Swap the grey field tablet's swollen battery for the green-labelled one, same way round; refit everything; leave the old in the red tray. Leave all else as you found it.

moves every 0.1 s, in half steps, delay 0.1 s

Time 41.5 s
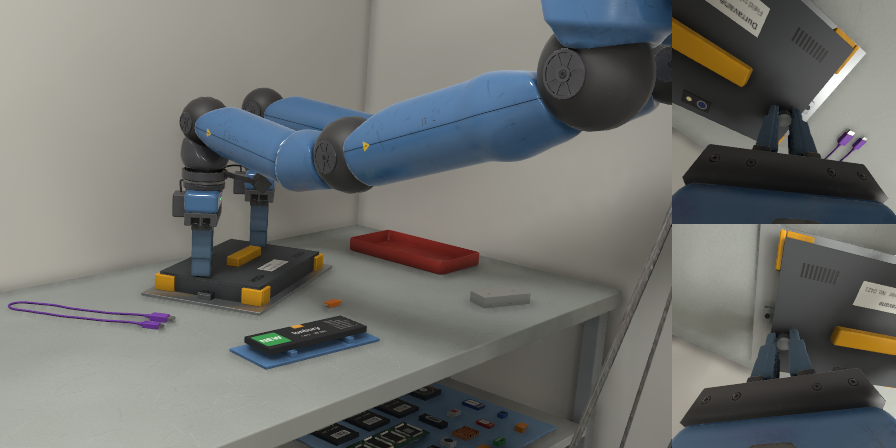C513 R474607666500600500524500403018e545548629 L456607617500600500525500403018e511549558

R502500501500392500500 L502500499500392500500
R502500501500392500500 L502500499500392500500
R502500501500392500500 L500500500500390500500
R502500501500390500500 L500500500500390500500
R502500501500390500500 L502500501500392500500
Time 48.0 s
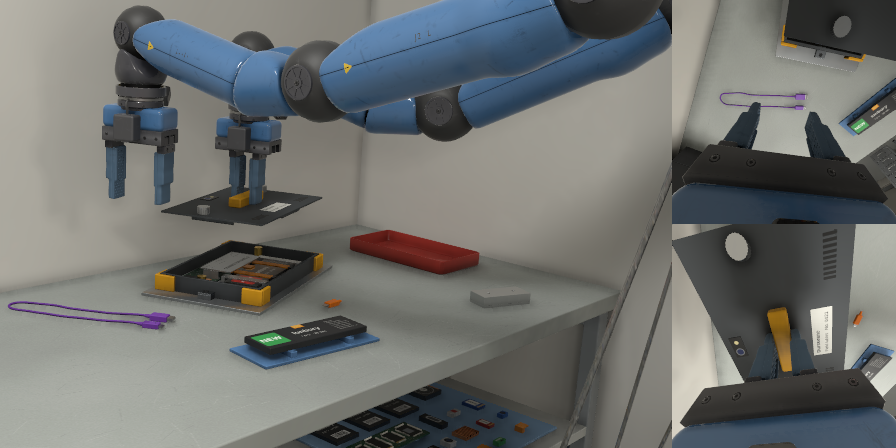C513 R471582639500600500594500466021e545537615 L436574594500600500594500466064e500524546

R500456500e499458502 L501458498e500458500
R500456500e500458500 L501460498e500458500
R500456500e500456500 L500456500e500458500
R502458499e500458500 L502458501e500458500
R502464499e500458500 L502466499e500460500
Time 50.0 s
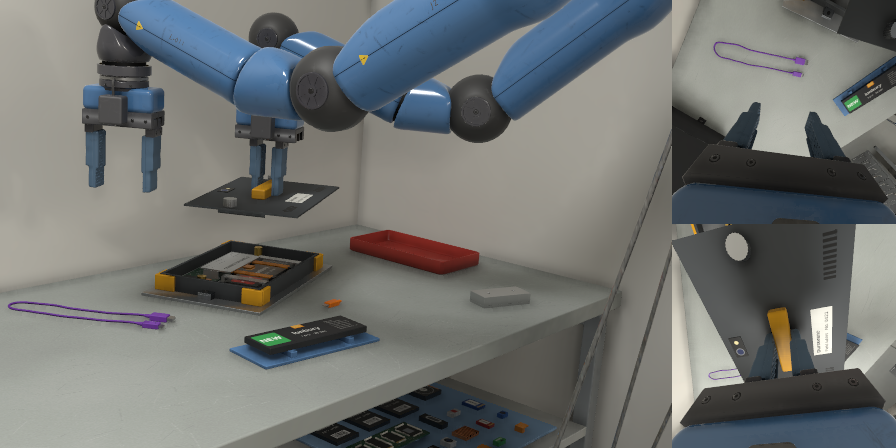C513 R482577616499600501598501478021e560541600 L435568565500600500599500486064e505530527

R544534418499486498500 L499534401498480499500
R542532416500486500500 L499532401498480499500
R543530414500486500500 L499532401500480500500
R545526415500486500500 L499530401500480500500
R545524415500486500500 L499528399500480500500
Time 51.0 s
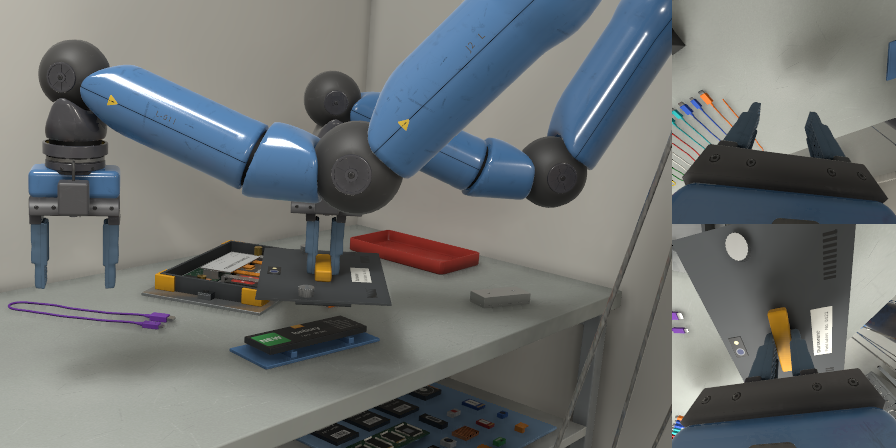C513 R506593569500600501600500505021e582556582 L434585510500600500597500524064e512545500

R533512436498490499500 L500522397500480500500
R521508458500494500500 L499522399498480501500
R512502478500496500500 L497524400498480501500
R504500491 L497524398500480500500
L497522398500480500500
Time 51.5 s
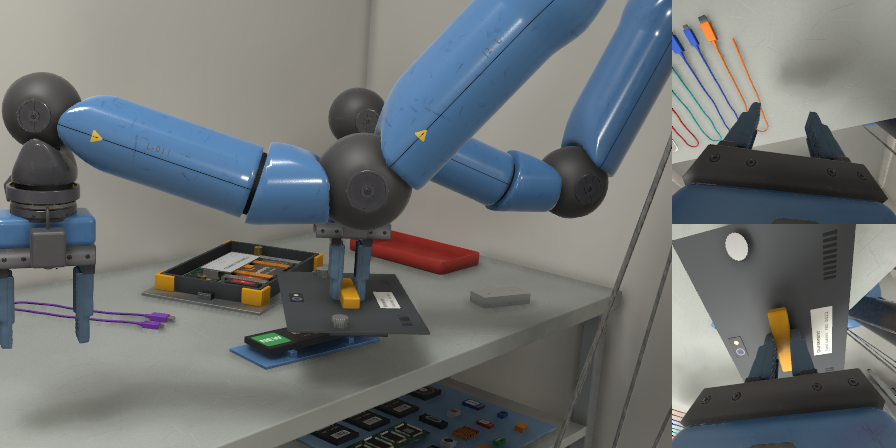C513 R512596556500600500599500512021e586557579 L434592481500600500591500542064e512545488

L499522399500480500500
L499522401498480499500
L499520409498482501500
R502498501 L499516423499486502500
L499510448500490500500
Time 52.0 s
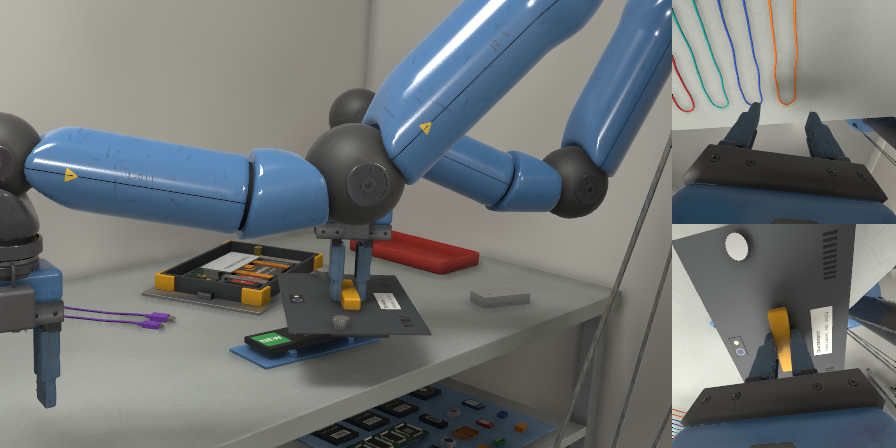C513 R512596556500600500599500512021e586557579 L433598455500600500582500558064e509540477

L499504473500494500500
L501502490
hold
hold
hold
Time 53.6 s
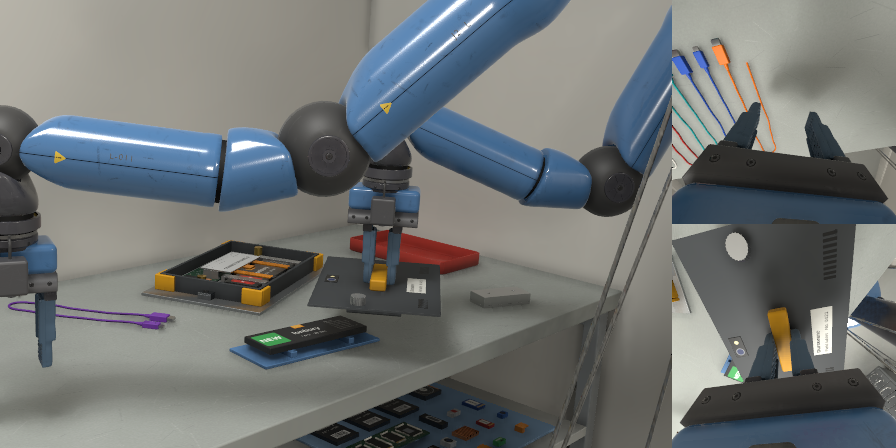C513 R525596582500600500599500488021e600557586 L422600497500600500592500540064e502539500

B495490425
B495489422
B494489420
B494489420
B494489421
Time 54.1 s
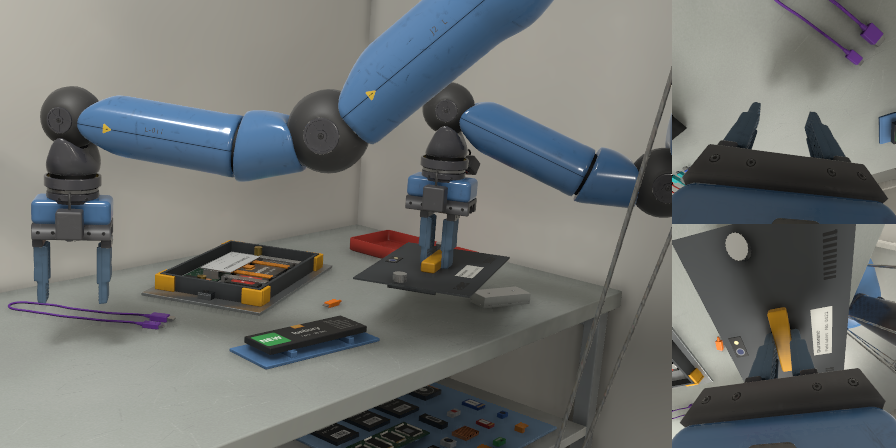C513 R551596610500600500590500457021e626557590 L427600563500600500600500509064e505539544

B495490423
B495491427
B495491431
B495491436
B496492443
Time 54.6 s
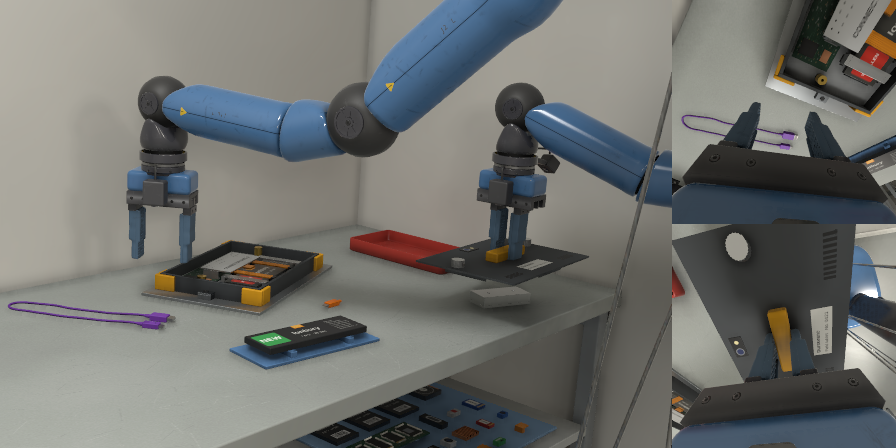C513 R580596627500600500575500434021e646557587 L447600615500600500598500481064e517539575

B497493451
B497495459
B498496467
B499497477
B499498486
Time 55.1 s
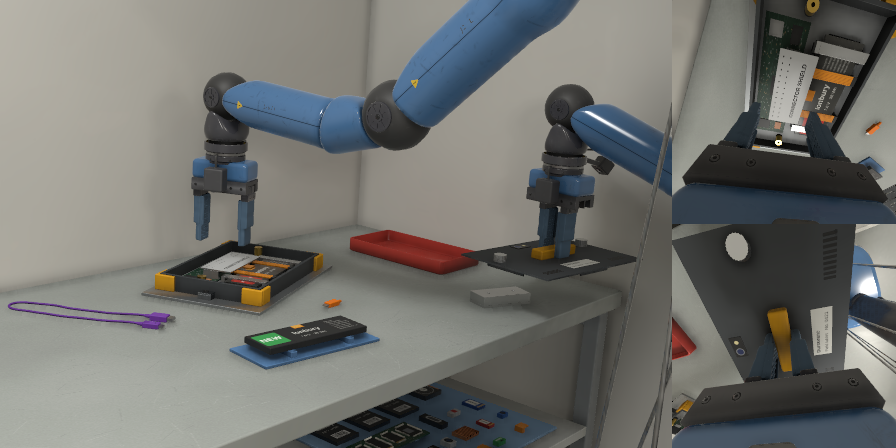C513 R597596632500600500565500424021e656557583 L464599639500600500594500467064e527539591

hold
hold
hold
hold
hold
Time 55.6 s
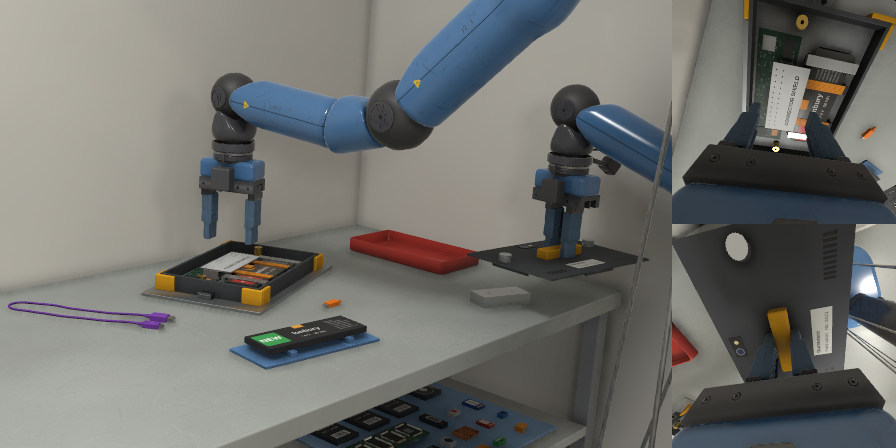C513 R597596632500600500564500423021e657557583 L465600641500600500594500466064e527539591

hold
L502510501
L501522502
L503536505500502500500
L503542505
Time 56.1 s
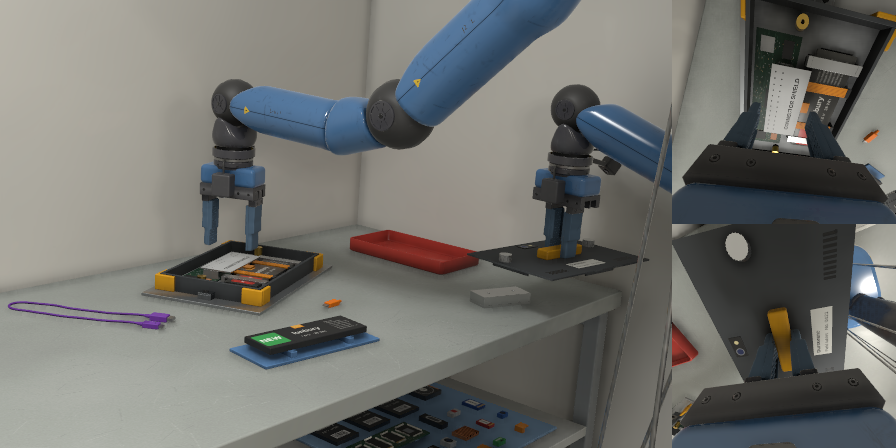C513 R597596632500600500564500423021e657557583 L465604641501600500594499466064e527538592

L501534502
L501520502
L502508501
hold
L501502498500500500460
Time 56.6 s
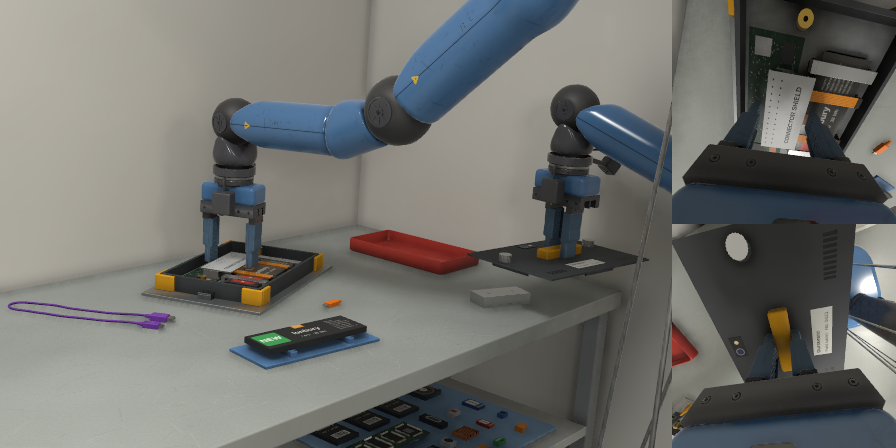C513 R597596632500600500564500423021e657557583 L465610642500600500594500465064e527537593

L501502498500500500460
L500502500500500500460
hold
L498502499500500500460
L501502498500500500490
L501502498500500500490
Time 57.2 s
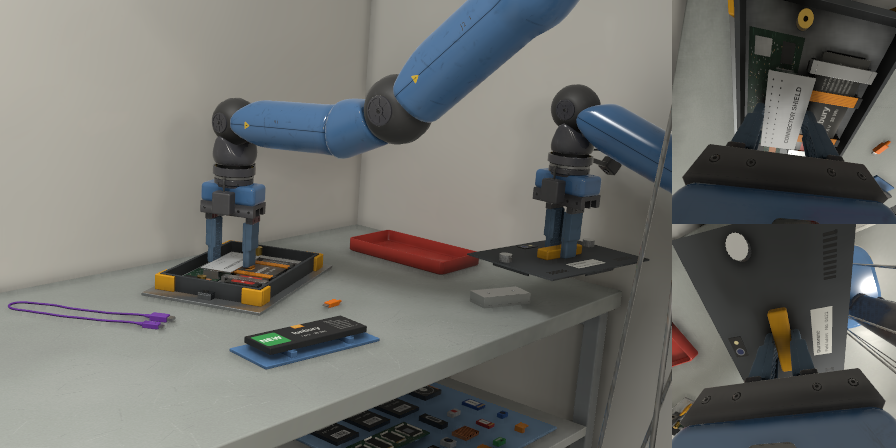C513 R598596632500600500564500423021e657557583 L465609642501600500594499466053e526537593

L501502498500500500490
hold
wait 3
L501494498
L501484498
L501474498
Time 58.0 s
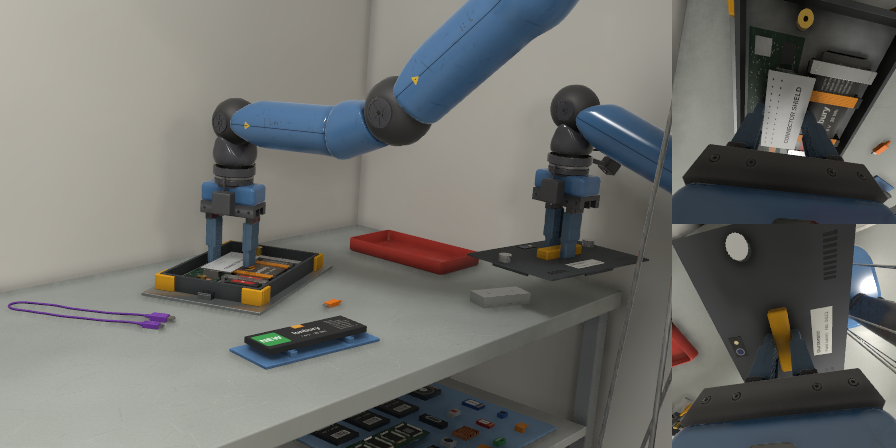C513 R597596632500600500564500423021e657557583 L465609642501600500594499466053e527538592

L502462499
L510446503
L527456507
L552474522
L578496535
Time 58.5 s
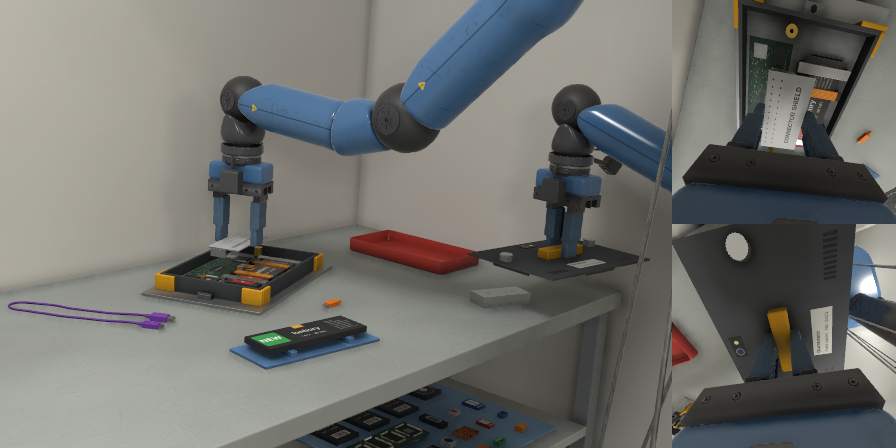C513 R598596632500600500564500423021e657557583 L471600644500600500594500466053e532542592

L590504542
L595504541
L597500540
L598500538
L596502537
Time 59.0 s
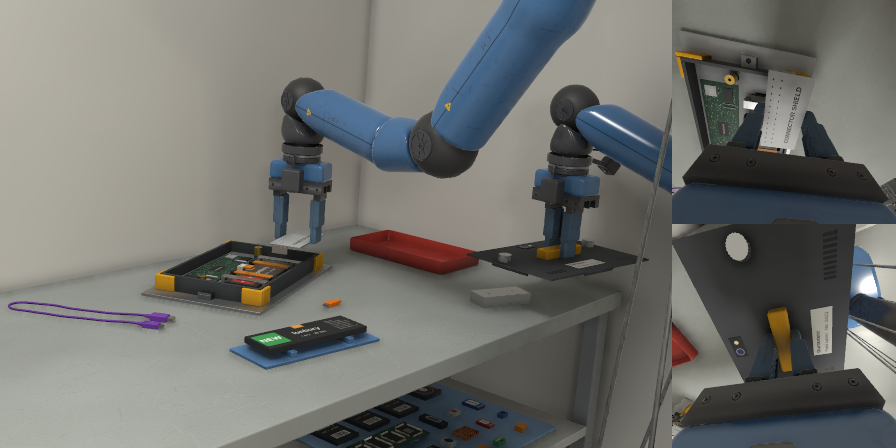C513 R597596632500600500564500423021e657557583 L494601654500600500594500466053e543548592

L593504539
L587512539
L580524535
L551542519
L519554505
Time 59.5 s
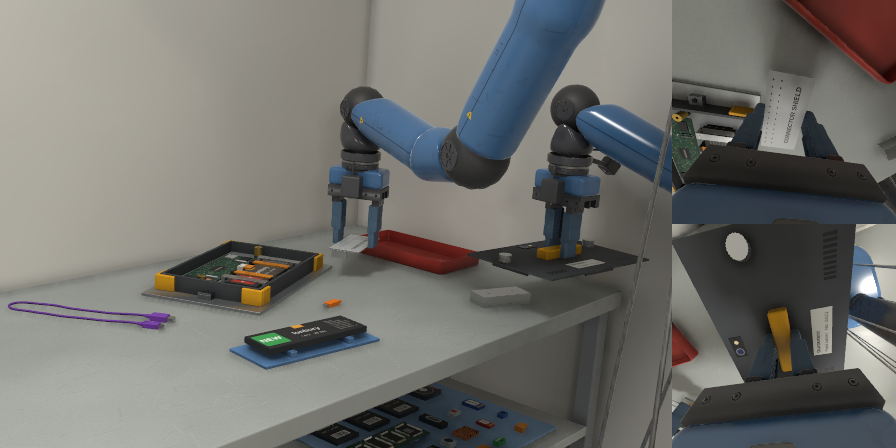C513 R597596632500600500564500423021e657557583 L518606664500600500594500466053e556552593

L502544501
L498524499502500501511
L498510499
hold
hold
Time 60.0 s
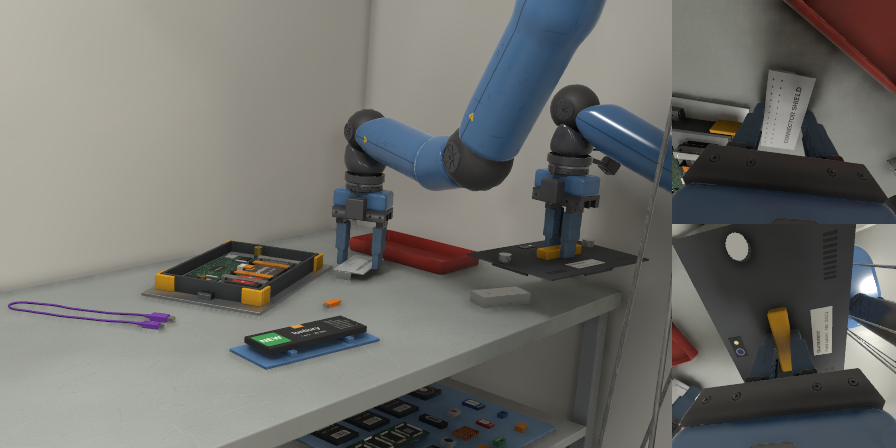C513 R597596632500600500564500423021e657557583 L519613664500600500594500466053e556552593

hold
hold
hold
hold
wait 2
L500486500
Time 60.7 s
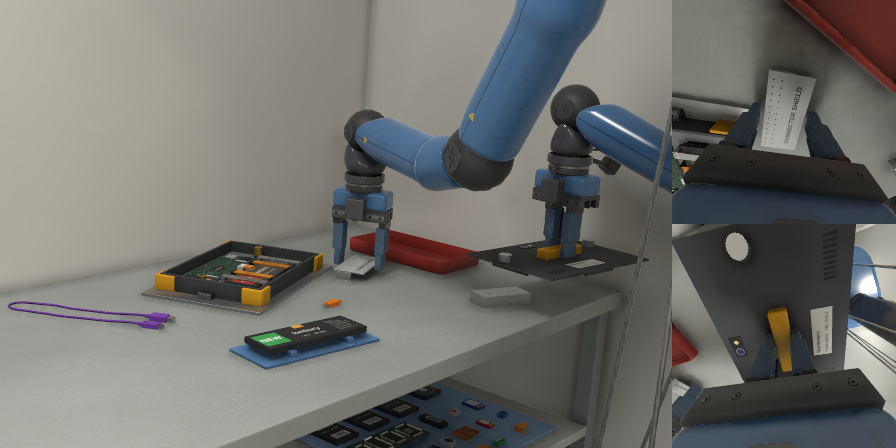C513 R597596632500600500564500423021e657557583 L519613664500600500594500466064e556552593

L498472499500502500464
L493460496500508500500
L484456490498516499500
L473470485500524500500
L465488483500532500500
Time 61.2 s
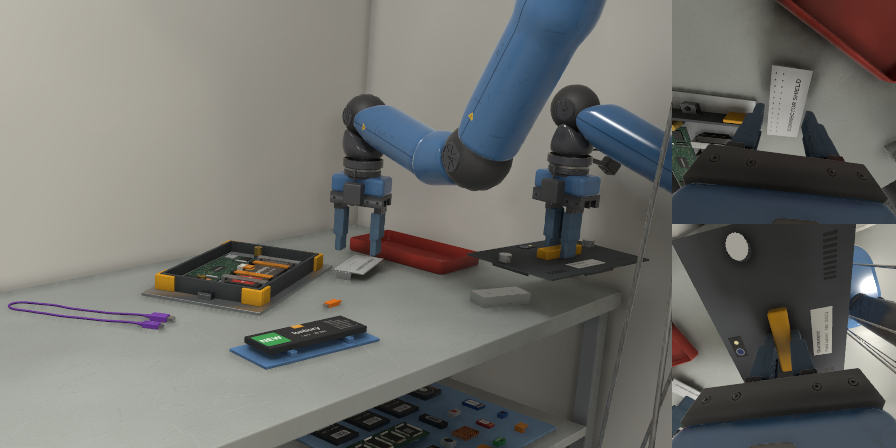C513 R597596632500600500564500423021e657557583 L516605663500600500591500458040e554552593

L461498482500536500500
L459500481500536500500
L460500479500536500500
L460498479500536500500
L459498481500536500500
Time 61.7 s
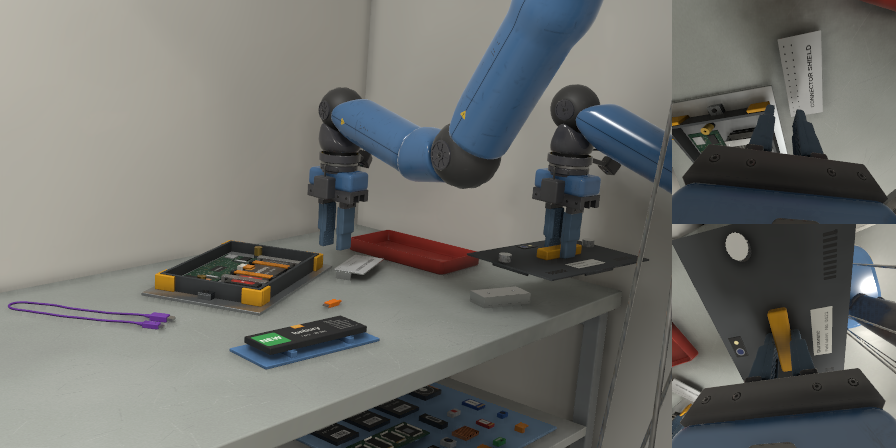C513 R597596632500600500564500423021e657557583 L505604658501600500571500430028e550551591

L459498481500536500500
L461498482500536500500
L462500480500536500500
L460500479499536502500
L460498479499536502500
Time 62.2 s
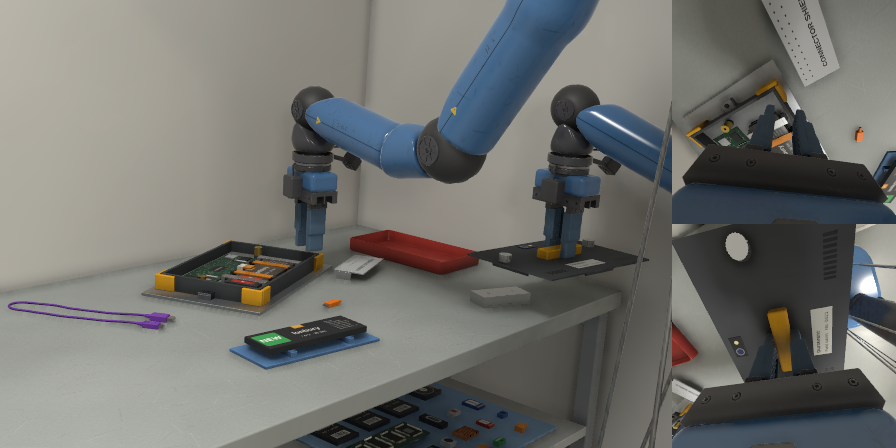C513 R597596632500600500564500423021e657557583 L494604652501600500543500410028e545549591

L461498482500536500500
L461498482500536500500
L460498479500536500500
L460498479500536500500
L461498482500536500500
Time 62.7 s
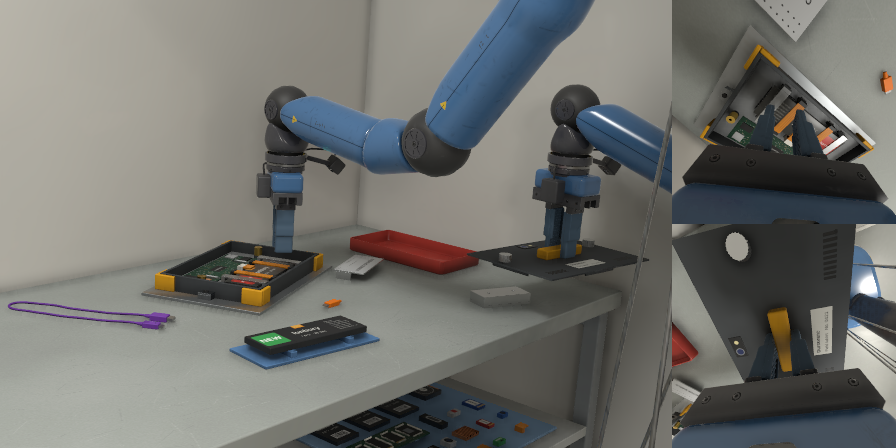C513 R597596632500600500564500423021e657557583 L483604647501600500510500401028e539546590

L459498481499536502500
L459498481499536502500
L462500480500536500500
L464502480500534500500
L467506483500530500500
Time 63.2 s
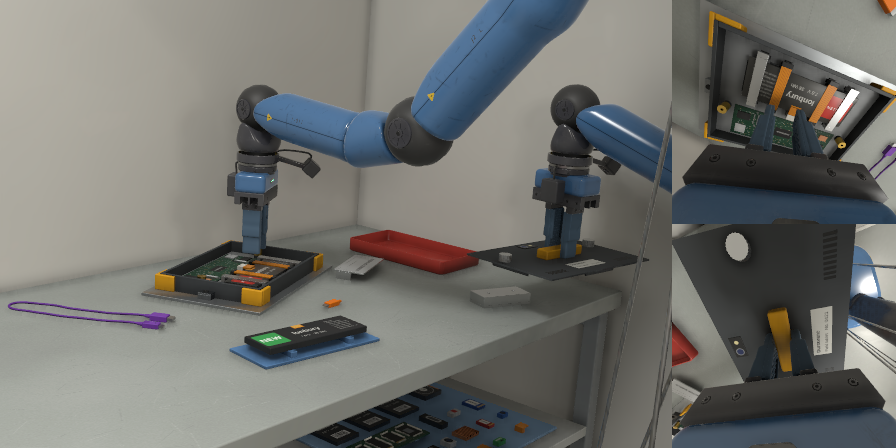C513 R597596632500600500564500423021e657557583 L472604642500600500476500403028e532543590

L480522491500518500500
L493532496
L500530500
L500520500
L500510500
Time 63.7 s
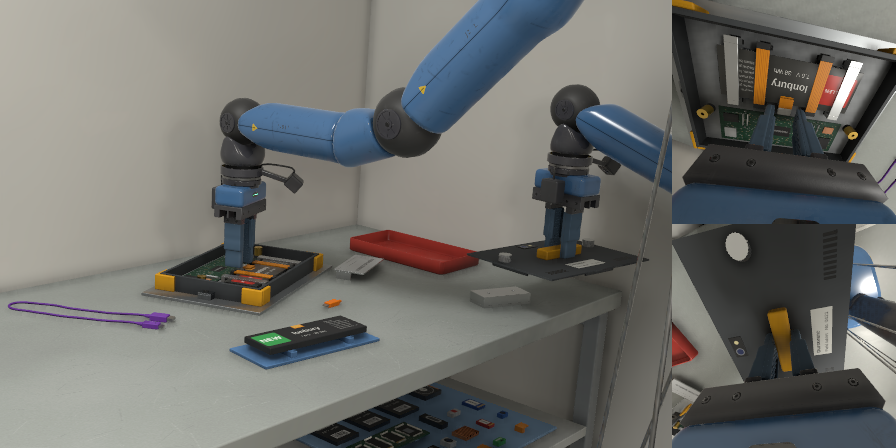C513 R597596632500600500564500423021e657557583 L468610640500600500466500406028e530541591

hold
hold
L502498499500500500472
hold
L500500500
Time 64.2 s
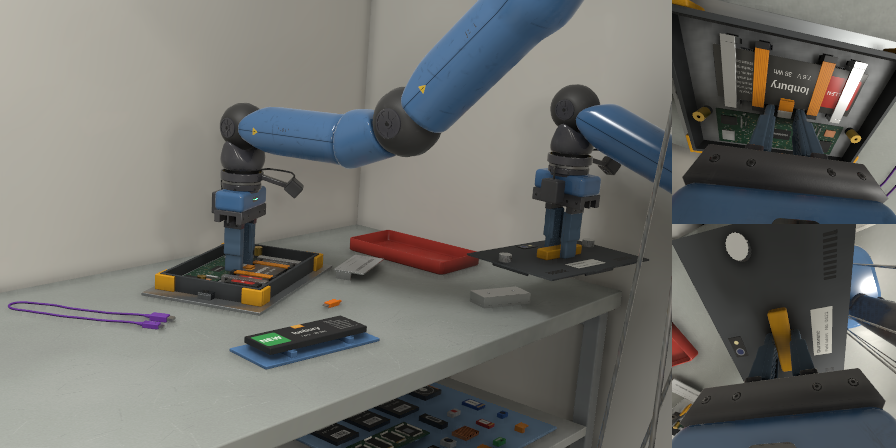C513 R597596632500600500564500423021e657557583 L469611640500600500466500406028e530541591

hold
hold
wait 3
L500492500
L500484500
L500472500
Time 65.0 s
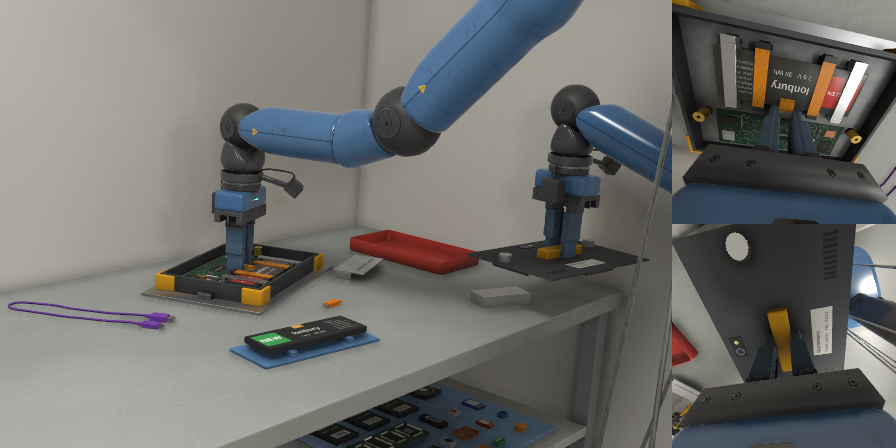C513 R597596632500600500564500423021e657557583 L469611640500600500466500406017e530541590

L502460499
L512458493
L524464488
L547478477
L571498465
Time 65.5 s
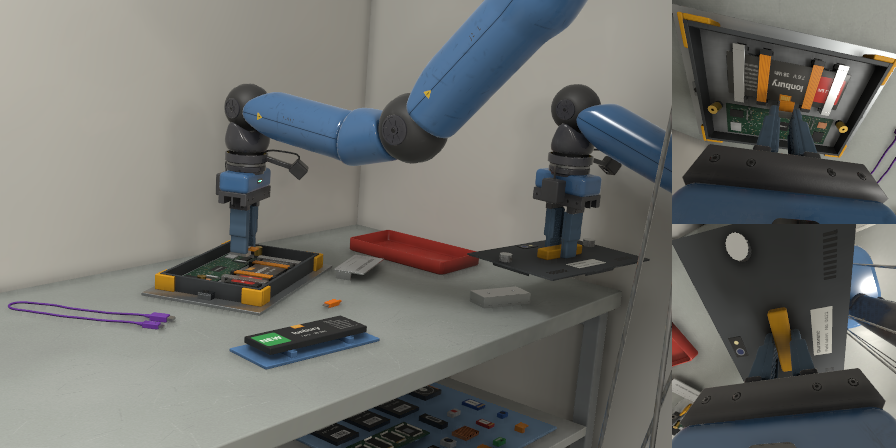C513 R598596632500600500564500423021e657557583 L472602639500600500466500406017e535546587

L586506456
L590508455
L585518458
L574530463
L543544478
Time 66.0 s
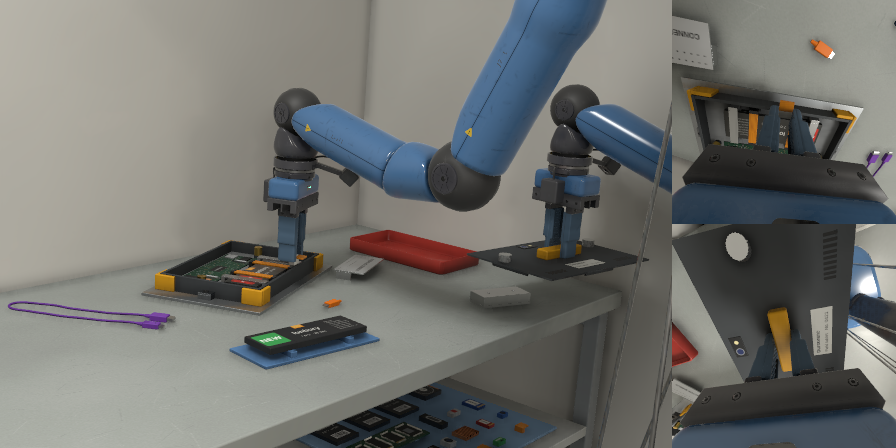C513 R597596632500600500564500423021e657557583 L492604629500600500466500406017e551557576

L514552493
L500542500
L500524500500500500511
L501508498
L501500498
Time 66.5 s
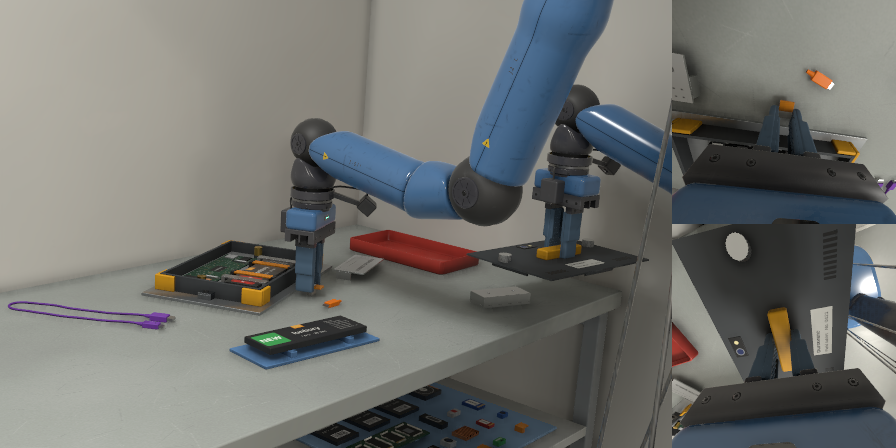C513 R597596632500600500564500423021e657557583 L498615626500600499466500406017e556560572

hold
L500500500
hold
hold
hold
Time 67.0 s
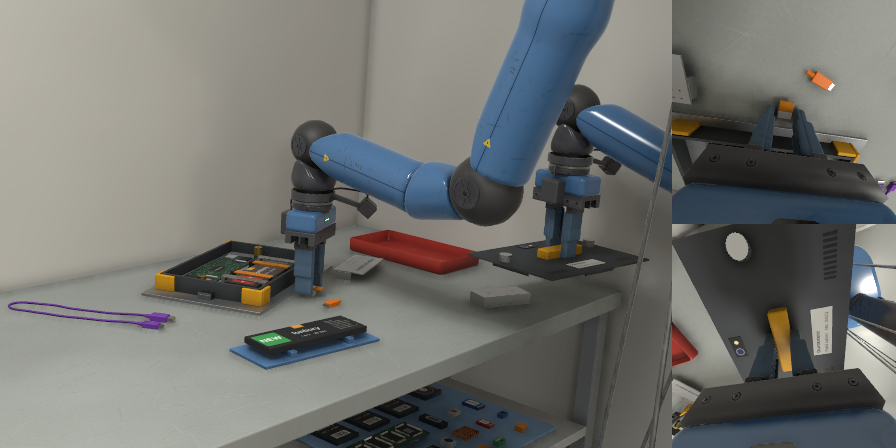C513 R597596632500600500564500423021e657557583 L498615626500600500466500406028e556560572

hold
hold
hold
L501498498
hold
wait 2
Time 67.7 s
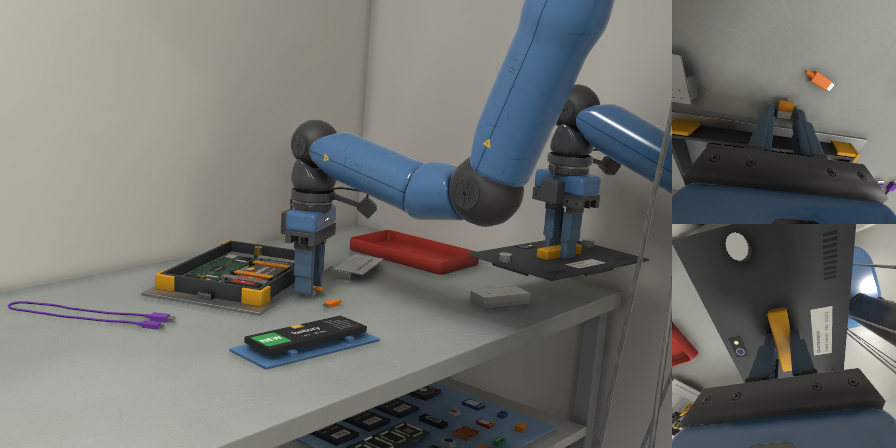C513 R597596632500600500564500423021e657557583 L498615626500600500466500406028e556560572

L500488500
L500474500500500500495
L494456500
L483446502
L451460506
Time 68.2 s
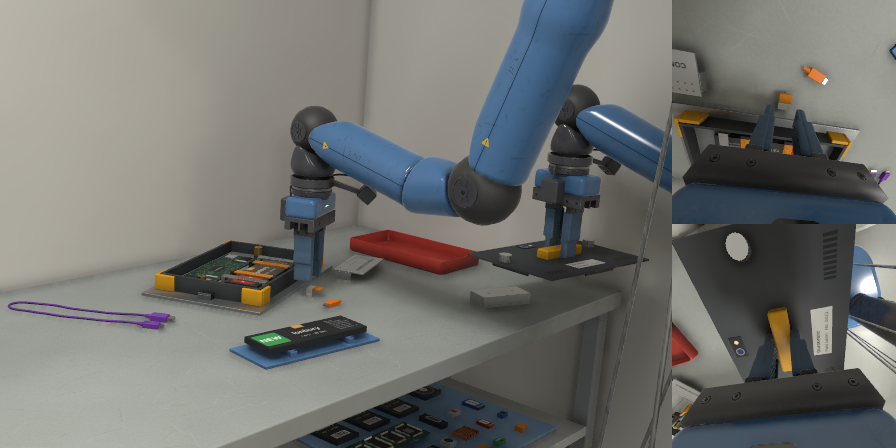C513 R597596632500600500564500423021e657557583 L496606626500600500466500406023e554559573

L421482510
L411496510
L419504510
L449518507
L479528501
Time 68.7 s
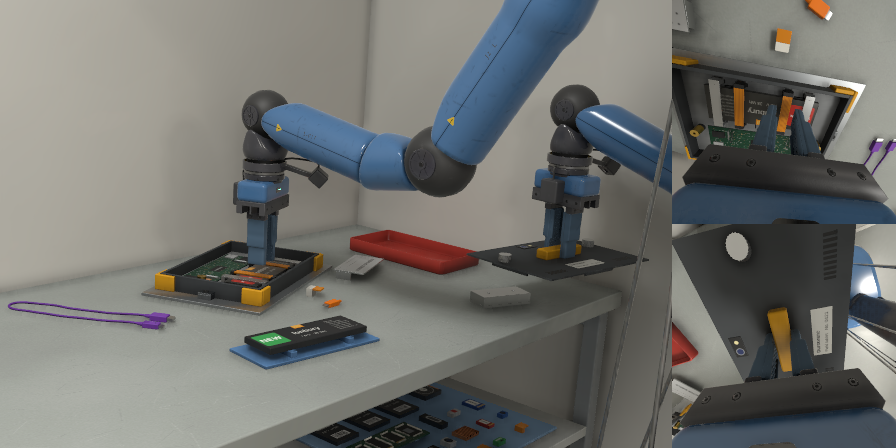C513 R597596632500600500564500423021e657557583 L477605628501600499466500406023e541552580

L498526499
L502518501
hold
hold
L500500500
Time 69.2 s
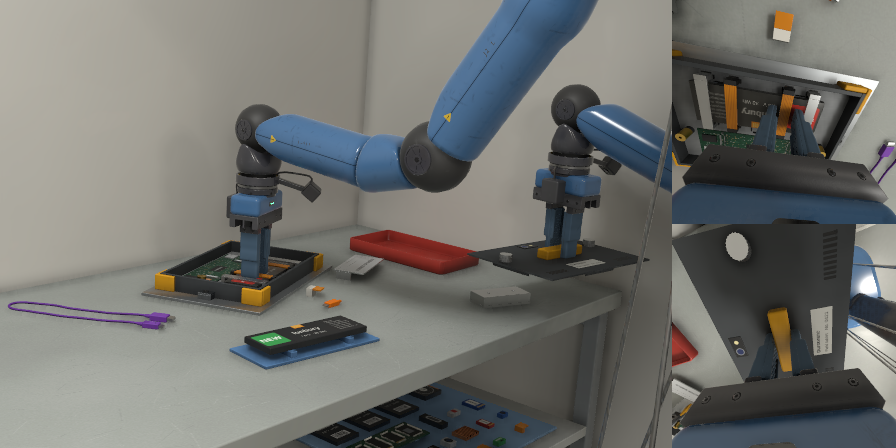C513 R597596632500600500564500423021e657557583 L476610629500600499466500406023e539551581

L501500498500500500477
hold
L500500500
hold
L500500500
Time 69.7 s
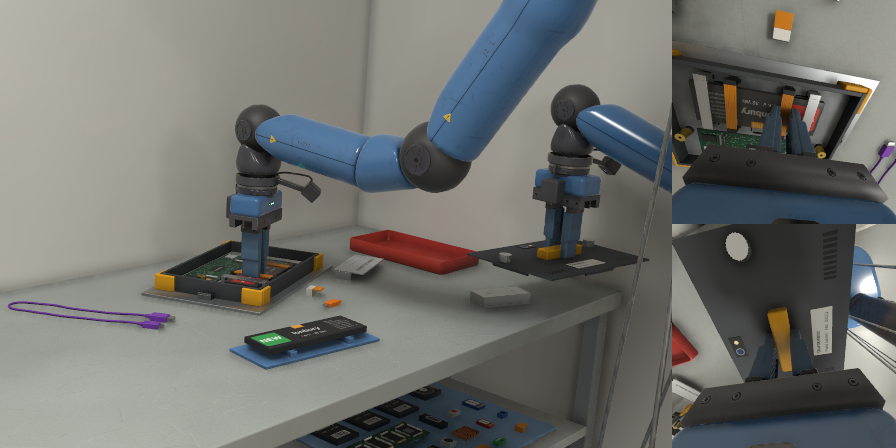C513 R597596632500600500564500423021e657557583 L476610629500600499466500406013e539551581

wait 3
L500492500
L500484500
L500474500
L503474497
L506466493
